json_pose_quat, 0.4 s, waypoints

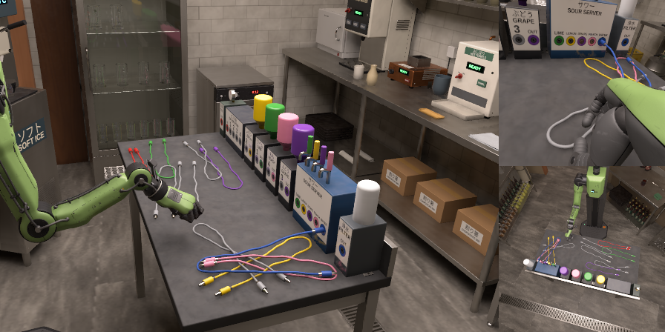R 576 -200 63, 28 32 -91, 79 -61 3, 8, tips 17 31 106, 18 63 108, 6 43 74, -10 40 66. Base. Camera 194 -1440 845, 38 82 -42, 91 -41 4
{"arm": {"position": [0.576, -0.200, 0.063], "rotation": [0.085, -0.875, -0.433, -0.201], "gripper": 0.008, "thumb": [0.017, 0.031, 0.106], "index": [0.018, 0.063, 0.108], "middle": [0.006, 0.043, 0.074], "ring": [-0.010, 0.040, 0.066]}, "base": [0.000, 0.000, 0.000]}

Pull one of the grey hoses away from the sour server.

{"arm": {"position": [0.604, -0.175, 0.005], "rotation": [0.106, -0.866, -0.448, -0.194], "index": [0.018, 0.064, 0.108], "middle": [0.006, 0.043, 0.075], "ring": [-0.010, 0.040, 0.067]}}
